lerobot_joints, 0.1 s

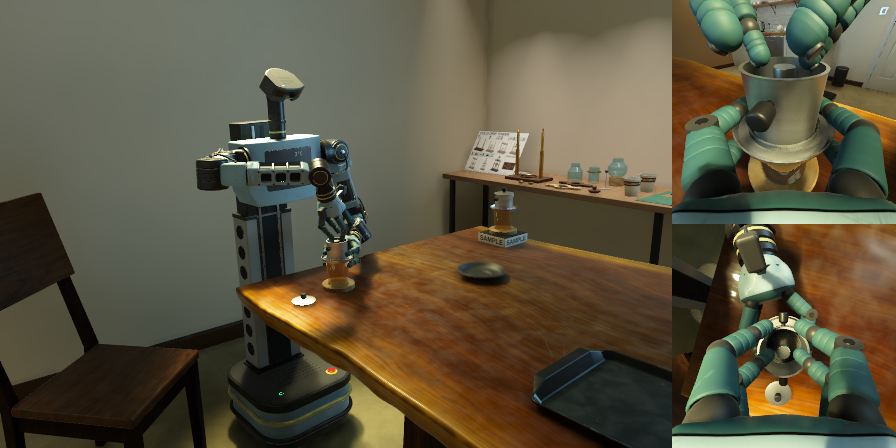R joints 95 38 -95 98 -69 72 -140, 462 -56 171, -11 37 -92, 96 28 0, 20, tips 19 -18 131, 19 18 131, -19 19 131, -19 -19 131. L joints 3 16 -35 106 -108 25 -147, 466 -72 95, 51 -85 -10, -86 -52 0, 56, tips 19 36 131, 19 -37 131, -19 -40 131, -19 40 131. Torso joints 640. Base. Camera 1710 -1025 609, -77 59 -25, 62 79 -5
{"right_j1.pos": 95.3, "right_j2.pos": 38.1, "right_j3.pos": -95.3, "right_j4.pos": 97.5, "right_j5.pos": -69.2, "right_j6.pos": 72.3, "right_j7.pos": -140.1, "right_grip.pos": 18, "right_thumb_x.pos": 18.6, "right_thumb_y.pos": -18.4, "right_thumb_z.pos": 131.4, "right_index_x.pos": 18.6, "right_index_y.pos": 18.3, "right_index_z.pos": 131.2, "right_middle_x.pos": -18.6, "right_middle_y.pos": 18.6, "right_middle_z.pos": 131.4, "right_ring_x.pos": -18.6, "right_ring_y.pos": -19.0, "right_ring_z.pos": 131.2, "left_j1.pos": 2.5, "left_j2.pos": 16.0, "left_j3.pos": -34.9, "left_j4.pos": 105.7, "left_j5.pos": -107.9, "left_j6.pos": 25.4, "left_j7.pos": -147.1, "left_grip.pos": 50, "left_thumb_x.pos": 18.6, "left_thumb_y.pos": 35.9, "left_thumb_z.pos": 130.9, "left_index_x.pos": 18.6, "left_index_y.pos": -36.5, "left_index_z.pos": 131.2, "left_middle_x.pos": -18.6, "left_middle_y.pos": -40.3, "left_middle_z.pos": 131.4, "left_ring_x.pos": -18.6, "left_ring_y.pos": 40.1, "left_ring_z.pos": 131.4, "t1.pos": 640.3, "forward.pos": 0.0, "left.pos": 0.0, "turn_left.pos": 0.0}

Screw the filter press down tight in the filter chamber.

{"right_j1.pos": 94.2, "right_j2.pos": 35.7, "right_j3.pos": -95.5, "right_j4.pos": 93.2, "right_j5.pos": -66.3, "right_j6.pos": 75.6, "right_j7.pos": -153.8, "right_grip.pos": 17, "right_thumb_x.pos": 18.6, "right_thumb_y.pos": -15.4, "right_thumb_z.pos": 131.4, "right_index_x.pos": 18.6, "right_index_y.pos": 15.8, "right_index_z.pos": 131.2, "right_middle_x.pos": -18.6, "right_middle_y.pos": 15.5, "right_middle_z.pos": 131.4, "right_ring_x.pos": -18.6, "right_ring_y.pos": -16.4, "right_ring_z.pos": 131.3, "left_j1.pos": 2.5, "left_j2.pos": 16.0, "left_j3.pos": -34.9, "left_j4.pos": 105.7, "left_j5.pos": -107.7, "left_j6.pos": 25.3, "left_j7.pos": -147.3, "left_grip.pos": 37, "left_thumb_x.pos": 18.6, "left_thumb_y.pos": 25.4, "left_thumb_z.pos": 129.7, "left_index_x.pos": 18.6, "left_index_y.pos": -15.3, "left_index_z.pos": 127.1, "left_middle_x.pos": -18.6, "left_middle_y.pos": -14.9, "left_middle_z.pos": 127.3, "left_ring_x.pos": -18.6, "left_ring_y.pos": 15.3, "left_ring_z.pos": 127.3, "t1.pos": 640.1, "forward.pos": 0.1, "left.pos": -0.1, "turn_left.pos": 0.0}
